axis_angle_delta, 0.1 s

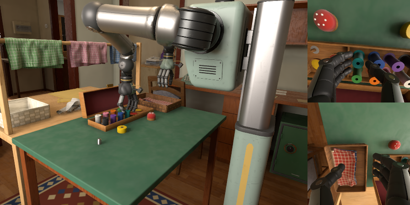R 401 -269 170, -1 1 -100, 1 100 1, 69, tips 0 -44 145, 23 43 146, 0 43 147, -23 43 146. L 489 -3 57, -1 -3 -100, 8 100 -4, 33, tips 0 25 145, 23 -24 146, 0 -25 147, -23 -24 146. Base. Camera -148 809 389, 49 -83 -27, -85 -52 4

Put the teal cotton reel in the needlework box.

right position: 0.0 0.0 -0.1; rotation: 0.12 0.12 0.99 0.5; gripper: 7.0; thumb: 0.0 0.0 0.0; index: 0.0 0.0 0.0; middle: 0.0 0.0 0.0; ring: 0.0 0.0 0.0
left position: 0.0 0.0 0.5; gripper: 3.4; thumb: 0.0 0.2 0.0; index: 0.0 -0.1 0.0; middle: 0.0 0.0 0.0; ring: 0.0 0.0 0.0
base: 0.0 0.0 0.0
